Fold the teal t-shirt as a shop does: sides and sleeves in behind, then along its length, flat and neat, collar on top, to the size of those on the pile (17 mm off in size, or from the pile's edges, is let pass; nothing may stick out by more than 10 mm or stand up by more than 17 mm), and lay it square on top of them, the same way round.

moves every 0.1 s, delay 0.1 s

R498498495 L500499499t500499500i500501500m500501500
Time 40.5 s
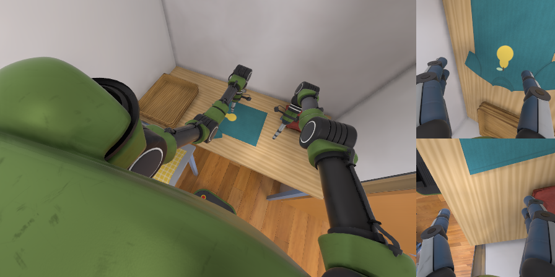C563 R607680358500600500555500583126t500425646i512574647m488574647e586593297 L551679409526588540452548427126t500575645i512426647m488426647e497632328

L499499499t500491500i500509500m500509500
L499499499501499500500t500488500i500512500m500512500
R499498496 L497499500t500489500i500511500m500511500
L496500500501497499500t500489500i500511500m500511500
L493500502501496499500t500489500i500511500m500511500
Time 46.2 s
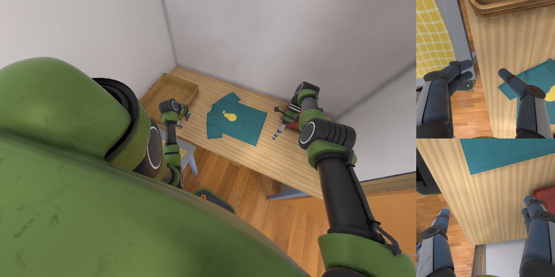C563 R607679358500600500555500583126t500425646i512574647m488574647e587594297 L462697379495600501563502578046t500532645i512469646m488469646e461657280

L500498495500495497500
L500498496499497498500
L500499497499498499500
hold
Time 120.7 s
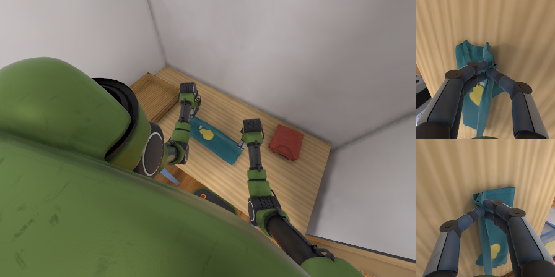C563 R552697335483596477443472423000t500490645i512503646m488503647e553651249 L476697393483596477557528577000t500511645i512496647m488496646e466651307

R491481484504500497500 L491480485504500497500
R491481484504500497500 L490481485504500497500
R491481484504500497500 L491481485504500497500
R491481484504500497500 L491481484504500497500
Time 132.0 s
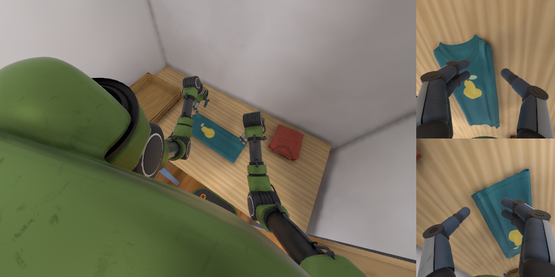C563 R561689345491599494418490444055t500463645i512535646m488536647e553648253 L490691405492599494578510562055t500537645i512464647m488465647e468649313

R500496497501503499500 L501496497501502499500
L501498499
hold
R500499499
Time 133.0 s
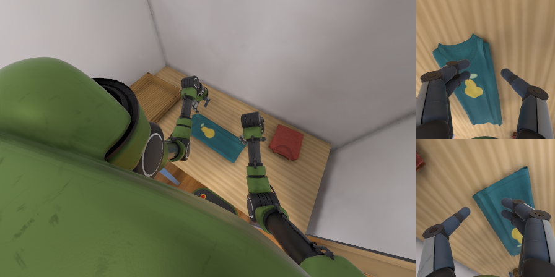C563 R560687344493600497415493449055t500463645i512535646m488536647e553649252 L491689404494600496580507559055t500537645i512464647m488465647e468649312

R500477499e500479502 L500476499e500479501
R500471499e500474502 L500470499e500475502
R500469499e500473502 L500469499e500473502
R501471499e500473502 L500471499e500473501
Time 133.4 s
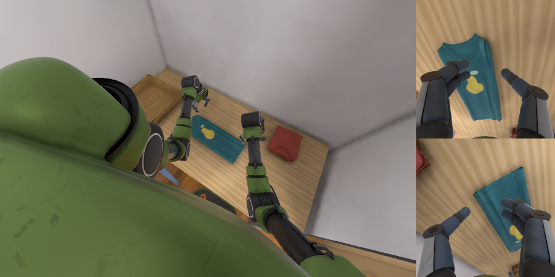C563 R560686344493600497415493449055t500463645i512535646m488536647e552649253 L491688404494600496580507559055t500537645i512464647m488465647e468649312

R501476499e500474501 L500476499e500474500
R501485498e500479500 L501484499e500479500
R500493498
hold
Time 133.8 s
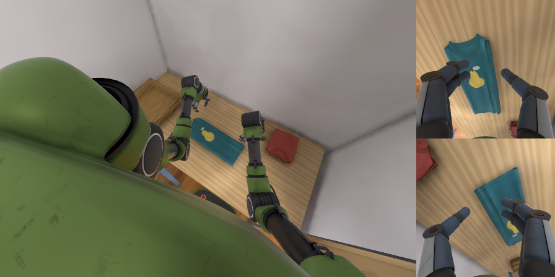C563 R561686344493600497415493449055t500463645i512535646m488536647e553649253 L491689404494600496580507559055t500537645i512464647m488465647e468649312

L500499498
hold
hold
R500499499501501500500
R499499500
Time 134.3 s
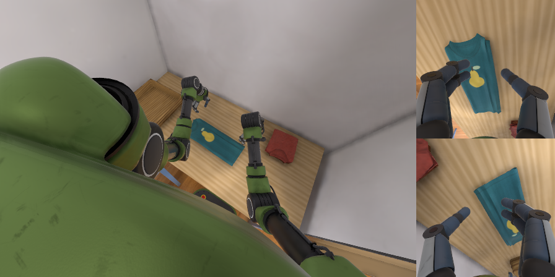C563 R560687344493600497415493449055t500463645i512535646m488536647e553649252 L491690404494600496580507559055t500537645i512464647m488465647e468649312

R498500501502502501500
R496501503503504503500
R493502506505506505500
R491502509506508506500
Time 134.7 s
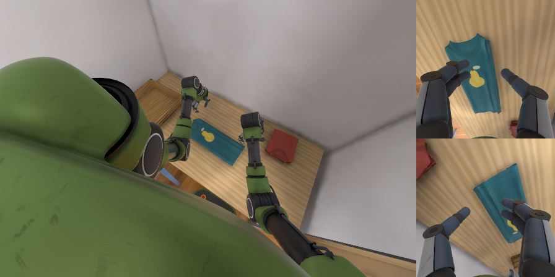C563 R559687345491600499413492451055t500463645i512535646m488536647e552649252 L491690404494600496580507559055t500537645i512464647m488465647e468649312

R489502512508510508500
R487502514509512509500
R486502515510514511500
R485502516510514511500
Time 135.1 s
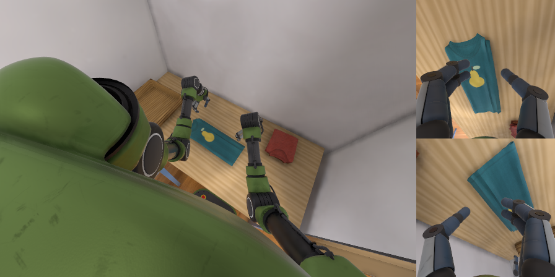C563 R555689350483598510408488462055t500463645i512535646m488536647e552649253 L491690404494600496580507559055t500537645i512464647m488465647e468649312

R486501516509514511500
R486500516509514511500
R487499516509515511500
R487499516509515512500
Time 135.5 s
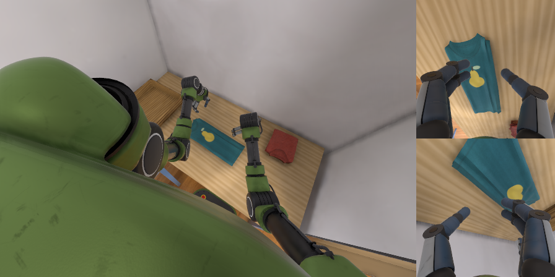C563 R550689357473593525405479476055t500463645i512535646m488536647e552648253 L491690404494600496580507559055t500537645i512464647m488465647e468649312

R488498515508515512500
R489498515508515512500
R489497515508515512500
R489497515508515512500
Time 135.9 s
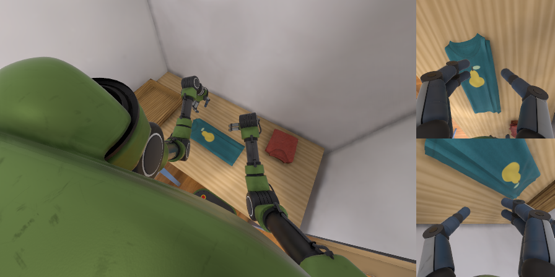C563 R545689363466586539406467491055t500463645i512535646m488536647e552648254 L491690404494600496580507559055t500537645i512464647m488465647e468649312

R490497514507515512500
R491497514507515512500
R492496513506515512500
R492496513506515512500
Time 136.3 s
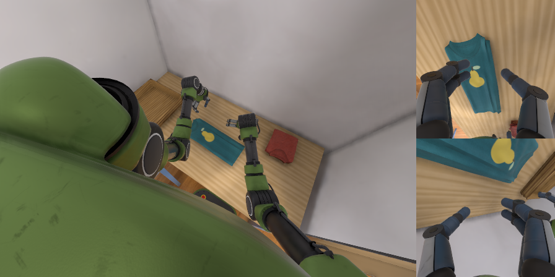C563 R541687370463575555412453506055t500463645i512535646m488536647e552648254 L491690404494600496580507559055t500537645i512464647m488465647e468649312

R492496512506515512500
R493496512506515512500
R494496511505515513500
R495496511505516513500
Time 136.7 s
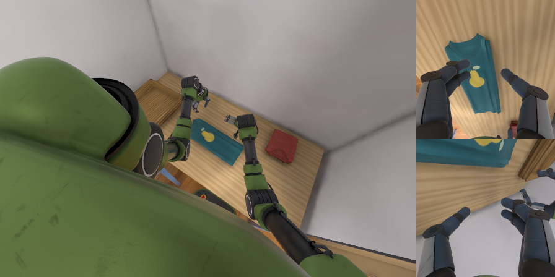C563 R539686374464567565421441516055t500463645i512535646m488536647e551648255 L491690404494600496580507559055t500537645i512464647m488465647e468649312

R496496511505516513500
R496496510505516512500
R497496509504516513500
R497496508504516513500
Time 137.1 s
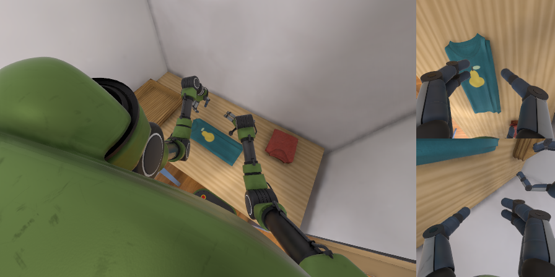C563 R537685379468557576437427528055t500463645i512535646m488536647e551647255 L491690404494600496580507559055t500537645i512464647m488465647e468649312

R498497508503516513500
R498498508503516513500
R499498507503516513500
R499498506503516513500 L501499498500501500500
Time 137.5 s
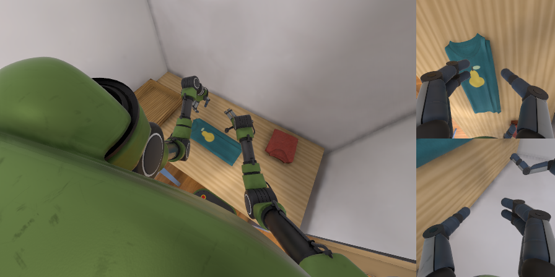C563 R537684382475550583453419535055t500463645i512535646m488536647e550647256 L491689404494600496580507559055t500537645i512464647m488465647e468649312

R499498505502516513500
R499500504502516513500 L502500498501502500500
R500500504501516513500 L502500498501502499500
R500501503501516513500 L503501497500503499500
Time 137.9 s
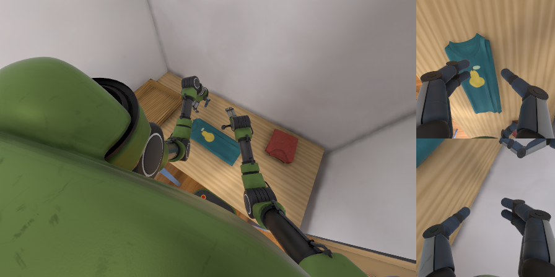C563 R537684385484544588474412540055t500463645i512535646m488536647e550647256 L491690404494600496581507558055t500537645i512464647m488465647e468649312

R500501502501516513500 L503501497500503500500
R500503501501516513500 L504502497500504500500
R501503500500516514500 L504502496500505500500
R501503500500517514500 L505503495500506499500
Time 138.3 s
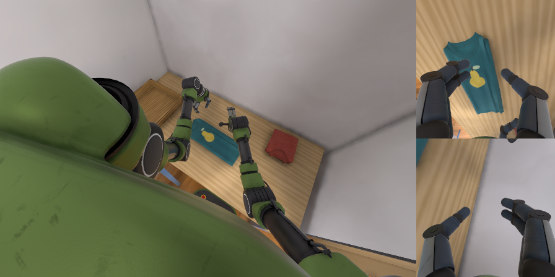C563 R537685386495542591497409542055t500463645i512535646m488536647e549647256 L492691403494600496584507554055t500537645i512464647m488465647e468649311

R501504499499517514500 L506504495500507499500
R500505498499517513500 L508505494500508499500
R499506497499516513500 L509505494500510500500
R499506497499516513500 L509506493500511500500
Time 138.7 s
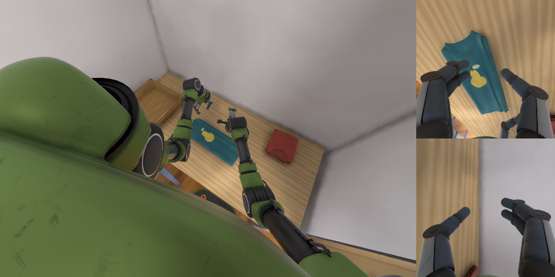C563 R537687386507543590520411541055t500463645i512535646m488536647e549646257 L494692402495600497588506547055t500537645i512464647m488465647e468650311

R499507496498516514500 L510506493500511499500
R499507495498516514500 L511507493500512499500
R498508494497516514500 L511508492500512499500
R498508494497517513500 L512508492500513499500
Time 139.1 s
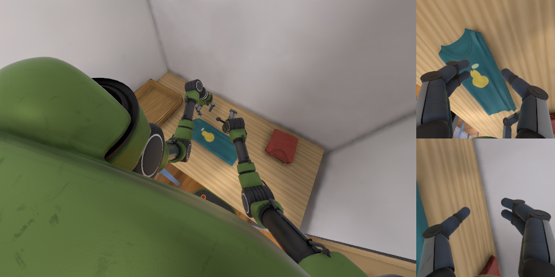C563 R537689385517547587542417536055t500463645i512535646m488536647e548646257 L498695400495600497594506534055t500537645i512464647m488465647e469650311

R497509493497517513500 L512508492500514499500
R496510492497517513500 L512508492500514499500
R495510491496516514500 L512508492501514499500
R495510490496516514500 L513508491501514499500
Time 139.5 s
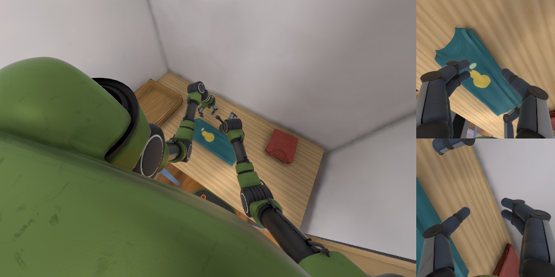C563 R536693383527553580562427529055t500463645i512535646m488536647e547646258 L502698398496600498598505518055t500537645i512464647m488465647e470650311

R494510490496516514500 L513509491500514499500
R493511489495516513500 L512509491500514499500
R492512489495516513500 L512508492500514499500
R491512488494516513500 L512508492500514499500
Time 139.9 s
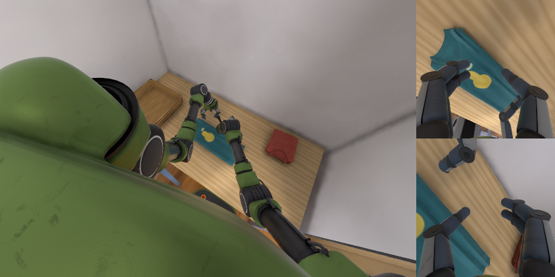C563 R534697380532563571577439519055t500463645i512535646m488536647e546646258 L506702395496600499600504501055t500537645i512464647m488465647e471650311

R490512487494516514500 L512508492500514499500
R489511486494516514500 L512508492500514499500
R488512486494516513500 L512509491500514499500
R488512485493516513500 L513509491500514499500
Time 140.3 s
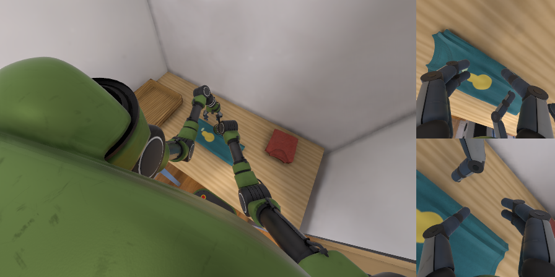C563 R530702375534573560589454506055t500463645i512535646m488536647e545645258 L510705393497600500599503484055t500537645i512464647m488465647e472649312

R487512485493516513500 L513509491500514499500
R486511484493516513500 L512508492500514499500
R484511484493516513500 L511508492500513499500
R483510483492516513500 L511507493500513499500
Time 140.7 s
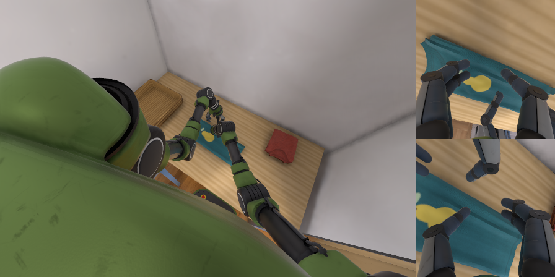C563 R526707370532582547594468491055t500463645i512535646m488536647e544645259 L514708390499600500595501467055t500537645i512464647m488465647e473648313

R482510483492516513500 L511507493500512499500
R481509483491516513500 L510506493500511499500
R480509483491516513500 L509506493500510500500
R479508483491516513500 L508505493500509500500
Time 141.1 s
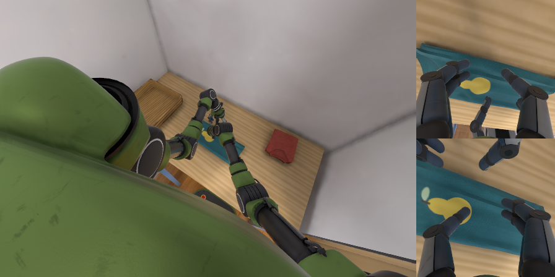C563 R519711364526591532595482475055t500463645i512535646m488536647e543645259 L518711388500600500589500454055t500537645i512464647m488465647e475648314

R479508482491516513500 L508505495500508500500
R478507482491515513500 L507504495500507499500
R477506482490515513500 L506503496500506499500
R477505483490515513500 L504502496500505500500
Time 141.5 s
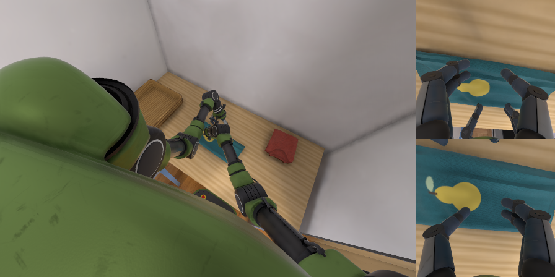C563 R511714358516597517591493458055t500463645i512535646m488536647e541645259 L521713387500600500584500446055t500537645i512464647m488465647e477647315

R478503485491514511500 L503502497500505500500
R481503487492512510500 L503502497
R485502489494509508500 L503501497501503500500
R489501491495506506500
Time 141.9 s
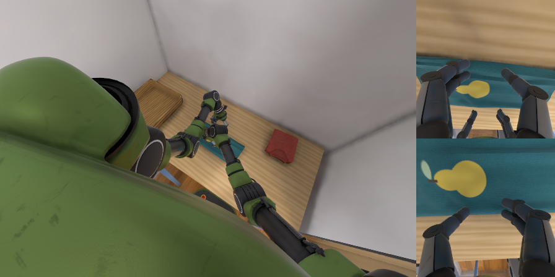C563 R503716353505600505583499444055t500463645i512535646m488536647e540644259 L522714386500600500581500442055t500537645i512464647m488465647e477646316

R493500494497504504500 L501500498500501500500
R496499496498503502500 L501499498500501500500
hold
hold
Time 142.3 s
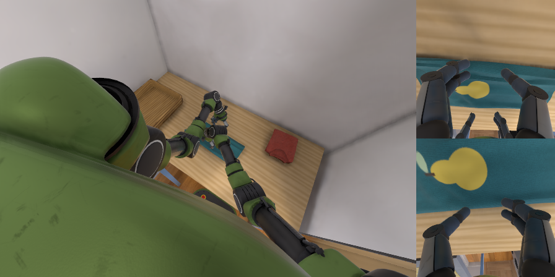C563 R501716351500600501580500440055t500463645i512535646m488536647e540644259 L522714386500600500580500440055t500537645i512464647m488465647e478646316

hold
R500499498
L500500498
R500500498
R500501499 L500502496
R500502499 L499503495
R500503499 L499504494
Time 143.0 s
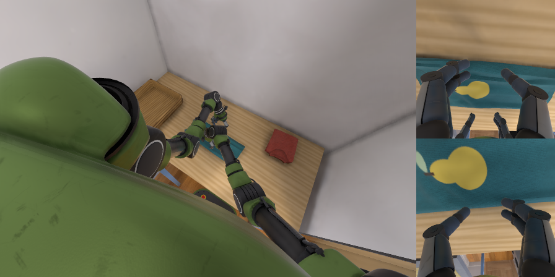C563 R500716351500600501580500440055t500463645i512535646m488536647e540644259 L522715385500600501580500440055t500537645i512464647m488465647e478647315

R500503498499499500500 L499504494
R500503498 L499503494
R500503498 L500503494
R501503498 L500504494
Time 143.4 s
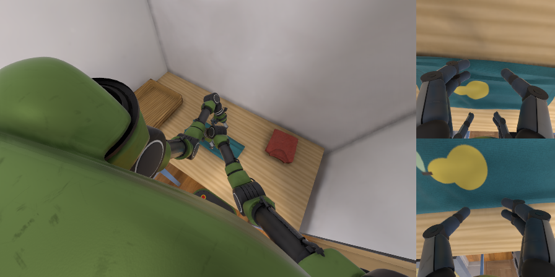C563 R500718351500600500580500440055t500463645i512535646m488536647e540644260 L522717384500600501580500440055t500537645i512464647m488465647e477647314

R501503498 L499504493
R501503498 L499504493
R500503498 L499504493
R500503499 L499504494
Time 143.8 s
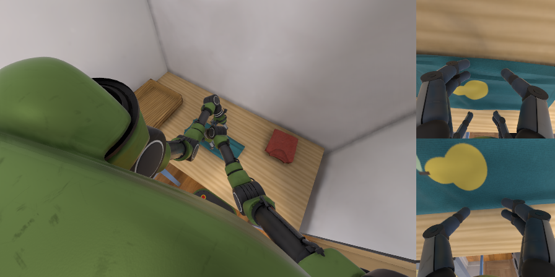C563 R500719351500600500580500441055t500463645i512535646m488536647e540644260 L521718382500600501580500440055t500537645i512464647m488465647e477648312

R500503499 L499505494499500500500
R500503499 L499505495
R500504498 L500505495
R500505498 L500505496
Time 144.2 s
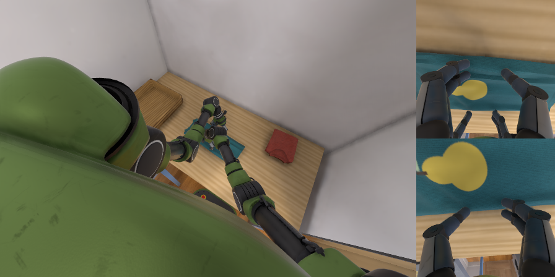C563 R500720351500600500580500441055t500463645i512535646m488536647e540643261 L521720380500600500580500440055t500537645i512464647m488465647e476649311

R500505498 L500505496
R500505499 L500506497
R500505499 L500506497
R500506499 L500506498
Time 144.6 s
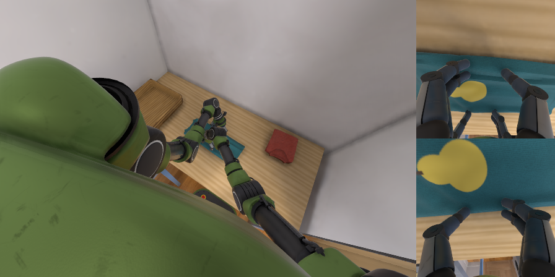C563 R500722351500600500580499441055t500463645i512535646m488536647e539643261 L521722379500600500580500440055t500537645i512464647m488465647e476649311

R500504499 L500505498
R500503499
L500501499
hold
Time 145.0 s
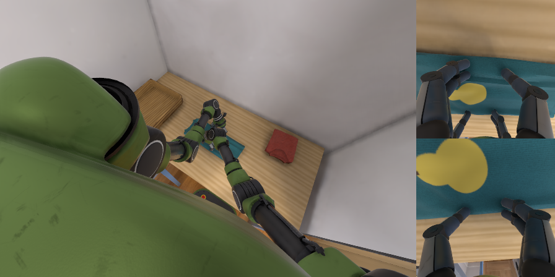C563 R500724351500600499580499441055t500463645i512535646m488536647e539643262 L521724379500600500580500440055t500537645i512464647m488465647e476649311

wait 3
R501500498 L500500498
R501502498 L500502498
R501503498 L500503498
R500504499 L501504499
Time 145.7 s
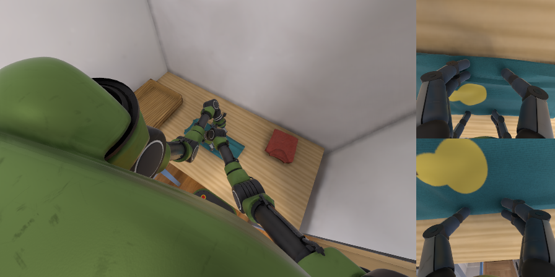C563 R500725351500600500580500441055t500463645i512535646m488536647e539643262 L521725379500600500580500440055t500537645i512464647m488465647e476649311

R500504499 L501504499
R500504499 L501504499
R500503498 L500504499
R500503498 L500504499
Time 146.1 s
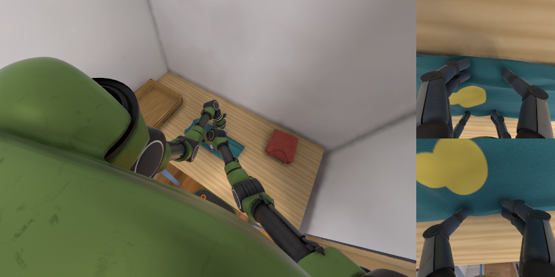C563 R500726351500600500580500441055t500463645i512535646m488536647e539642263 L521727379500600499580500440055t500536645i512464646m488465647e477648312

L500505499
L500504499
R501502499
hold
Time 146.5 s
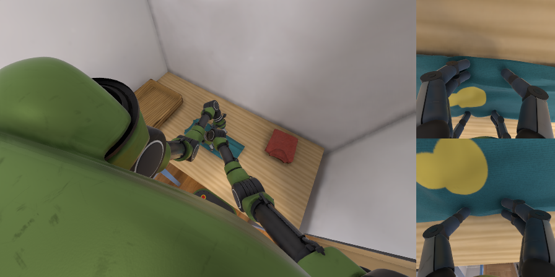C563 R500727352500600500580500440055t500464645i512535646m488536646e539642264 L521727380500600500580500440055t500536645i512465646m488465646e477648313

Rt500500501i500500501 Lt500500501
Li500500501m500499501
hold
Rm500499500
Rt500505500i500495500m500495500 L500503499t500495500i500505500m500505500
hold
R501503498t500505500i500495500m500495500 Lt500495500i500505500
R501503498t500505500i500494500m500495500 L500503498t500495500i500505500m500505500
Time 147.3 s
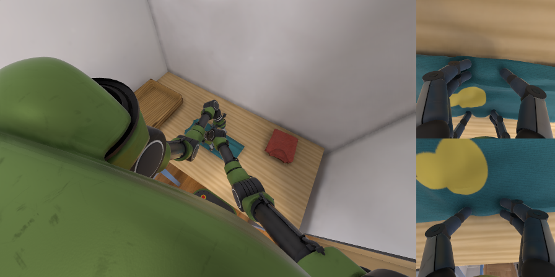C563 R500727352500600500580500440049t500467646i512533647m488532647e539642264 L521727380500600500580500440049t500534646i512467647m488468646e477648313

Rt500506500i500494500m500495500 Lt500495500i500505500
Ri500494500m500495500 Lt500494500i500505500m500504500
Rt500506500i500494500m500495500 Lt500494500i500505500m500504500
Rt500506500i500494500m500495500 Lt500494500i500505500m500504500
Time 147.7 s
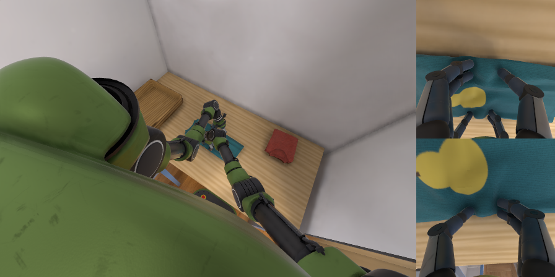C563 R500727352500600500580500440039t500471646i512527647m488527647e539642264 L521727380500600500580500440041t500529646i512471647m488471646e477648313

R501502498t500506500i500494500m500495500 Lt500494500i500505500m500504500
Rt500506500i500494500m500495500 Lt500494500i500505500m500504500
R501503497t500506500i500494500m500495500 Lt500494500i500505500m500504501
Rt500506500i500494500m500495500 Lt500494500i500505500m500504501
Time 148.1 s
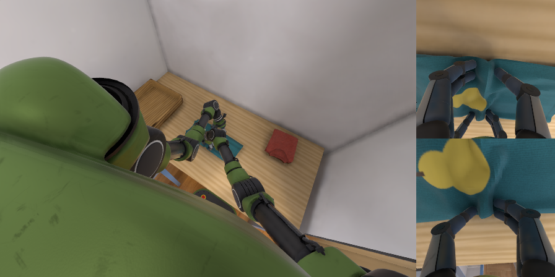C563 R500727352500600500580500440028t500477646i512522647m488521647e539642264 L521727380500600500580500440031t500523646i512476647m488475646e477648313

Rt500506500i500494500m500495500 Lt500495500i500505500m500504500
Rt500506500i500494500m500495500 Lt500495500i500505500m500505500
Rt500506500i500494500m500495500 Lt500495500i500505500m500505500
Rt500506500i500494500m500495500 Lt500495500i500505500m500505500
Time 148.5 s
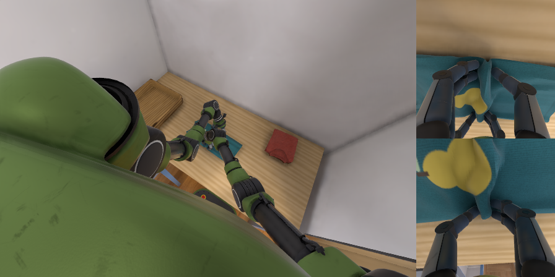C563 R500727352500600500580500440016t500483646i512516647m488516647e539642264 L521727380500600500580500440020t500518646i512481647m488480646e477648313

Rt500506500i500493499m500495500 L500504498t500495500i500505500m500505500
R501503498t500506500i500493499m500495500 Lt500495500i500505500m500504500
Rt500500499i500493500m500495500 Lt500495500i500505500m500504500
Ri500493499m500494499 L499503498t500495500i500505500m500504500
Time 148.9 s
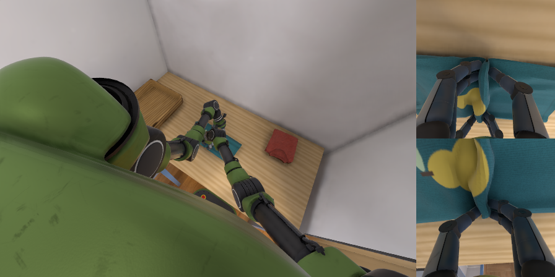C563 R500727352500600500580500440007t500487646i512511647m488511647e539642264 L521727380500600500580500440010t500512646i512486647m488484646e477648313

Ri500492499m500494500 Lt500500499i500506500m500504500
R501502498i500498499m500494500 Lt500501499i500506499m500505500
Rt500500501m500494500 Li500507499m500505500
Rm500493499 Li500502499m500505500
